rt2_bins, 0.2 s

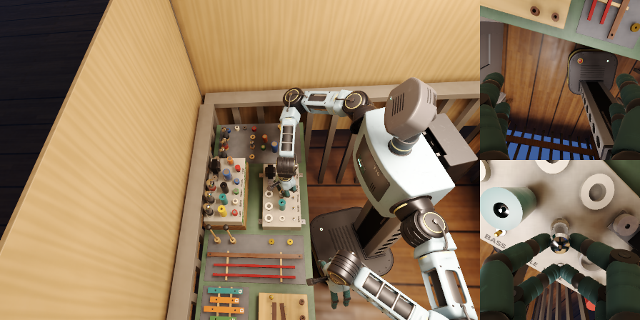R 371 -140 916, 0 0 -100, 39 -92 0, 15, tips 19 -16 131, 19 16 131, -19 6 127, -19 -6 127. L 340 300 1119, 0 0 -100, 0 -100 0, 112, tips 19 66 131, 19 -66 131, -19 -66 131, -19 66 131. Base. Camera 537 432 2176, 0 -53 -85, -97 19 -12

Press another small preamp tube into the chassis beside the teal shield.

0 128 128 128 128 128 128 255 128 131 126 128 123 125 128 123 125 128 133 125 128 128 128 128 128 128 0 128 128 128 128 128 128 128 128 128 128 128 128 128 128 128
